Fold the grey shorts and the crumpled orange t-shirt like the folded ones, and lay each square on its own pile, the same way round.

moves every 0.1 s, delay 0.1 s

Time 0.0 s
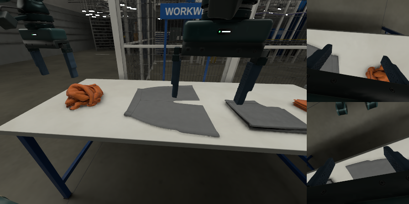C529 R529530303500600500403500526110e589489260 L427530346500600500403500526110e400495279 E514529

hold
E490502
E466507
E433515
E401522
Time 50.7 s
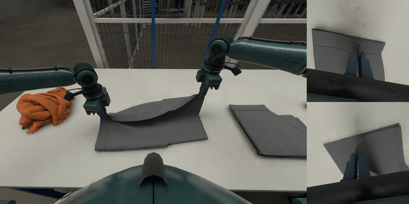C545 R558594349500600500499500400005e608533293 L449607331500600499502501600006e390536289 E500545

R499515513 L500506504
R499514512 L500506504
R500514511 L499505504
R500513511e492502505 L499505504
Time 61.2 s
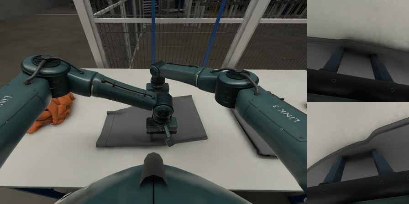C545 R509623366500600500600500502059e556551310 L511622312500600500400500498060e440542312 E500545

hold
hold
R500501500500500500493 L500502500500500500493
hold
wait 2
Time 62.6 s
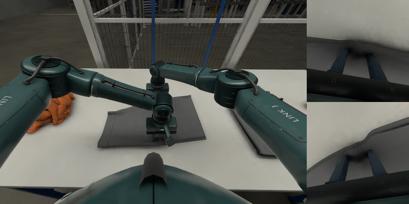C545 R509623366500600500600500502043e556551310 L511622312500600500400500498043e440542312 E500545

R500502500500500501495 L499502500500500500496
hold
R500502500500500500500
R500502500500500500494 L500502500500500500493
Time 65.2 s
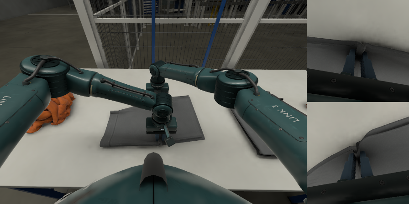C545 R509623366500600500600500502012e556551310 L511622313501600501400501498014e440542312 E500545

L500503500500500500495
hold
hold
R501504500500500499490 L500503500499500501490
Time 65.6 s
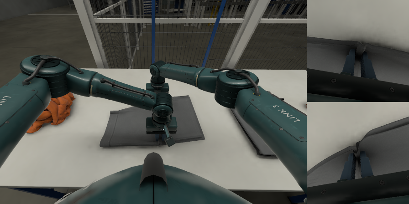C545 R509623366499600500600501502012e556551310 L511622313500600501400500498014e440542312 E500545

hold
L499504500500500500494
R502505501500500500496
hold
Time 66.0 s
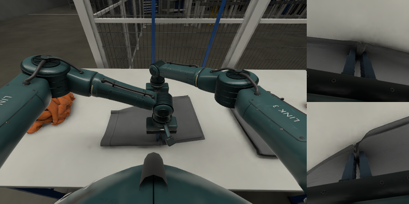C545 R509623366500600500600500502008e556551310 L511622313500600501400500498013e440542312 E500545

hold
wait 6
R501500501 L500500500
R501495501 L500495500
R501491501 L500491499e499492501
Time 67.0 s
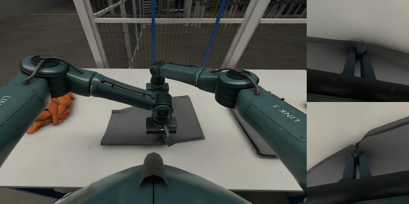C545 R509623366499600500600501503008e557550310 L511621313500600501400500498012e440542312 E500545

R501487501 L499488499
R500485500 L499486500
R500484500 L500484500
R500483500 L501483500
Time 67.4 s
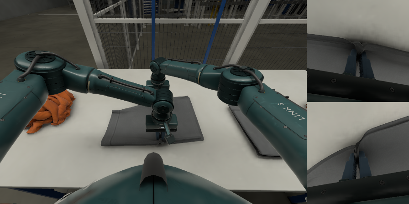C545 R509619366500600500600500502008e558548310 L510618312500600500400500498009e439539312 E500545

R500483500 L500484500
R500485500 L500485500
R500487500 L500486499
R500488501 L500488500
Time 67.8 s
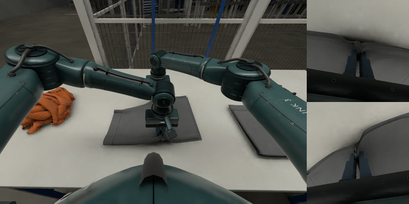C545 R509611366500600500600500502008e559544311 L510610312500600500400500498009e438535311 E500545

R500490501 L500490500
R500494500 L500495500
hold
hold
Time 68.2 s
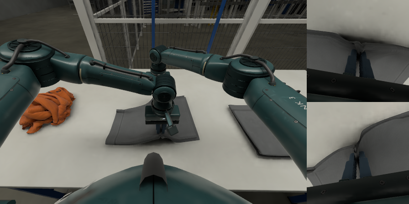C545 R509607366500600500600500502008e560542311 L510606312500600500400500498009e437533311 E500545

hold
hold
R500493500 L500493500e501493499
R500486500e500490500 L500486500e500494499
R500482500 L500482499e499489498
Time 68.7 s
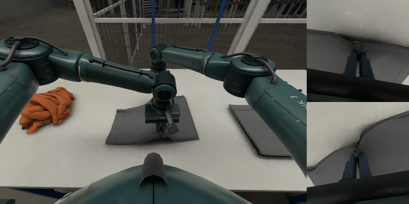C545 R509604366500600500600500502008e560541311 L510603312500600500400500498008e437531311 E500545

R499482500 L500482500
R500482500 L500482500
R501482500 L500483500
R500482500 L500482500
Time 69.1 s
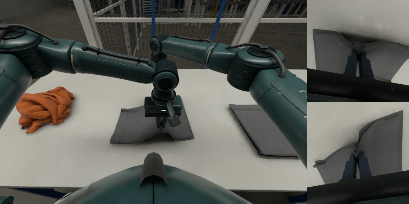C545 R509597366500600500600500502008e560536311 L510596312500600500400500498008e437527310 E500545

R500482500 L500481500
R500481500 L500481500
R500480500 L500480500
R500480500 L500480500
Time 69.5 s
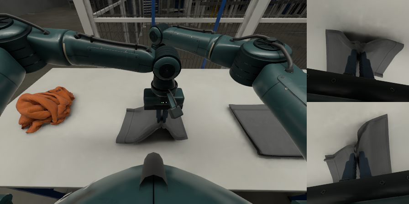C545 R509588366500600500600500502008e560533310 L510587312500600500400500498008e436523309 E500545

R500479500e498485498 L500479500
R500476499e497485499 L500477499
R500475499e496487499 L500475499
R500474499 L501474499
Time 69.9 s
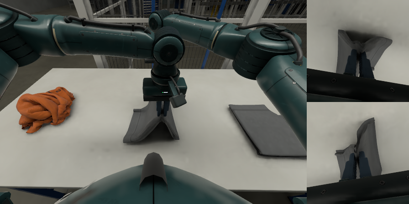C545 R509578366500600500600500502008e560528310 L510577312500600500400500498008e435519308 E500545

R500472499 L500472499
R500472498 L500472498
R500473498 L500473498
R500476498 L500476498
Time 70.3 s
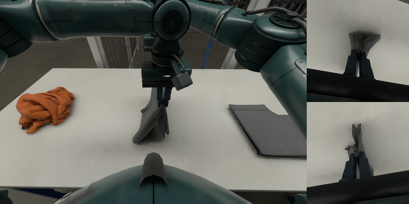C545 R509566365500600500600500502008e558522309 L510565311500600500400500498008e435513307 E500545

R500479498500501499500 L500479499e502488495
R502483498500505499500 L499483499499505500500e500490496
R504485498500509500500 L496486500500509501500e498495498
R508488498500512500500 L492488501500511500500e493498498
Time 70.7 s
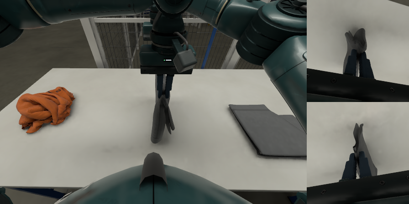C545 R509558364500600500600500499008e556518307 L510557311500600500400500502008e436509305 E500545

R511489497500513500500 L488489501500513500500
R514490496500513500500 L484490500500514500500
R515491496500513500500 L484491500500514500500
R514493496500514500500 L484493501499513501500
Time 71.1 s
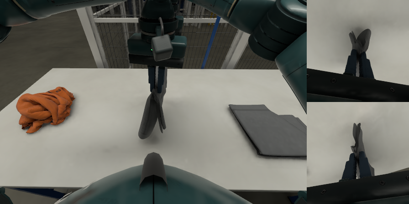C545 R515553363500600500597500478008e561515307 L504552311500600500403500523008e431508304 E500545

R513495495500514500500e515494497 L485496501499513501500
R512497495499513500500e514494496 L487498501500514500500
R511498495499513500500 L488498502500514500500
R510499494500514500500 L487499504500514500500
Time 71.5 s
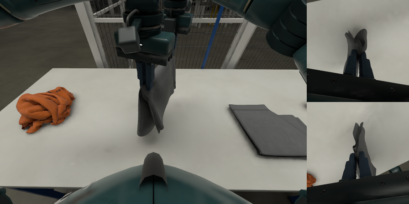C545 R520551361500600500592500460008e567513305 L499550312500600500408500540008e425510303 E500545

R511499493500514500500 L487499506500513500500
R510499493500513500500 L488499507500513500500
R510499492500513500500 L488499508500513501500
R509499492500514500500 L488499509500513501500e491498496
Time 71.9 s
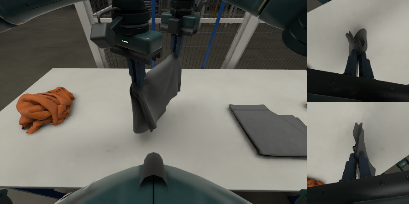C545 R524551358500600500581500442008e574513304 L493550314500600500419500558008e421513303 E500545

R508499492500513500500 L489499509500513500500e491492493
R507499492500513500500 L490499509500513500500e492497495
R506499492500513500500 L490499509500513500500e494504499
R504499492500512500500 L491499509500513500500e495504500
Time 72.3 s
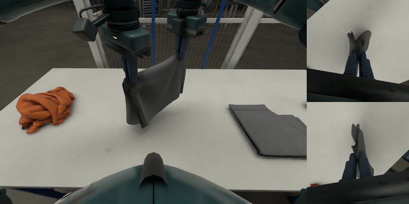C545 R528551354500600500566500425008e580512303 L488549319500600500434500575008e417512301 E500545

R503499492500512501500 L492500509500512500500
R502500492501512501500 L493500509501511501500
R502500493502511501500 L494500509503511501500
R502499493503510501500 L494500509503511501500e496496496
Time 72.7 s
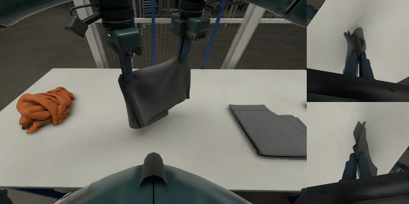C545 R529551350500600502551502414008e584511301 L484550323500600501449499586008e415514301 E500545

R501499493503510501500e508495494 L493499509503510501500e496491494
R501500493502510501500 L494499509503510501500e497494496
R501499493502510501500 L495499509503510501500
R501500494502509501500 L495500509503509501500
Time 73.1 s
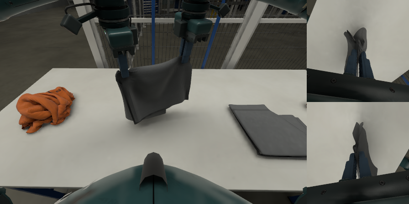C545 R530551347499600506537506407008e588510299 L482549327499600506463494593007e414512299 E500545

R501500494503509501500 L495500509503509501500
R500499494503509501500 L496499509502509501500
R500499493502509501500 L497499509502508501500
R501499493502508501500 L497500508502508501500
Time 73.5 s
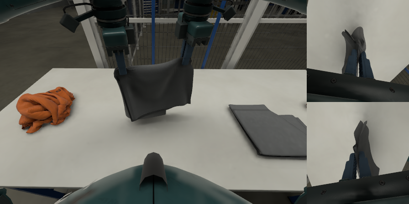C545 R530551345499599510524510404008e591509297 L480549331499599510476490597007e413513299 E500545

R501499494502508500500 L496500508503508501500
R500500494502508500500 L497499508503508500500
R500500494502507501500 L497499508502508500500
R501499494502507501500 L497500509502507501500
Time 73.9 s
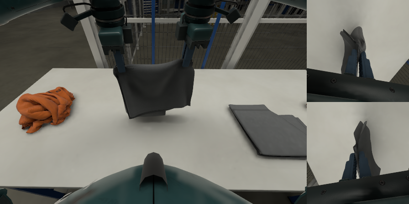C545 R530551342500599513513513402008e593508295 L478549334499599514487486598007e412514299 E500545

R501499494501508501500 L498500509502507501500
R500500494501508501500 L498499509502507501500
R500500494502506500500 L498499508502506501500
R500499496502504500500 L499500504501504500500
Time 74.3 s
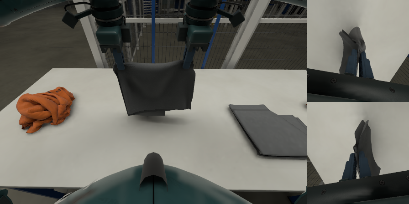C545 R530551339500599516501516401008e595507294 L477549339500599517499483599007e412515299 E500545

Re500496498
hold
R500500500
hold
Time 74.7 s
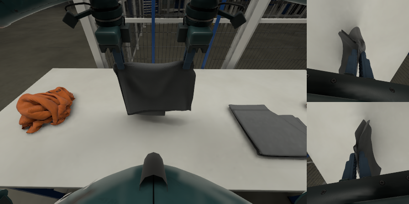C545 R530551339500598518498518402008e595506293 L477550339500599517501483599007e411515300 E500545

hold
hold
L500499499
hold
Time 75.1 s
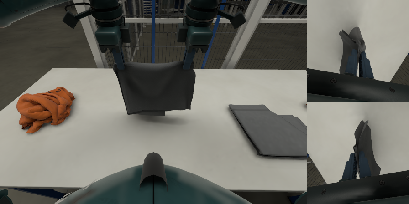C545 R530551339500598518499518402008e595506293 L477550339500599517501483599007e411515300 E500545

hold
hold
hold
hold
